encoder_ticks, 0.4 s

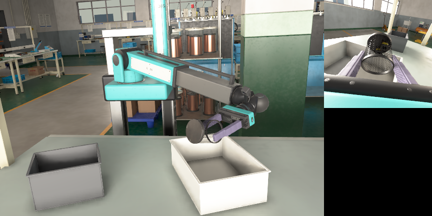R joints -54 80 276 -77 -99 -78, 692 441 137, 67 -72 -20, -73 -68 0, 79. Torso joints 673. Camera 1602 458 507, -94 -17 -29, -16 98 -6
1436,2962,276,1175,924,1158,79,673

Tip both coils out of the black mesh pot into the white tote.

1424,2913,292,1060,892,1186,69,673
